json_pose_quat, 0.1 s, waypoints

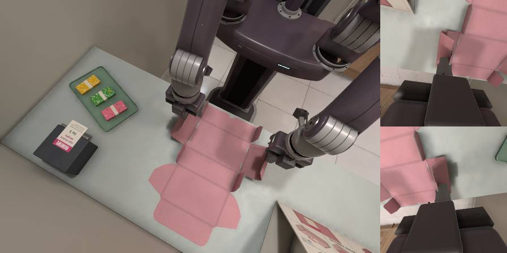R 464 -149 962, 0 -1 -100, 1 -100 1, 0. L 459 149 961, 0 0 -100, 1 -100 0, 0. Base. Camera 687 -45 1488, -35 -12 -93, -47 88 7
{"right": {"position": [0.464, -0.149, 0.962], "rotation": [0.004, 1.000, 0.007, 0.002], "gripper": 0.000}, "left": {"position": [0.459, 0.149, 0.961], "rotation": [0.002, -1.000, -0.006, -0.001], "gripper": 0.000}, "base": [0.000, 0.000, 0.000]}

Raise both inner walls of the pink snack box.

{"right": {"position": [0.461, -0.193, 0.952], "rotation": [0.000, 1.000, 0.000, -0.001]}, "left": {"position": [0.462, 0.193, 0.952], "rotation": [0.000, -1.000, 0.000, 0.000]}}
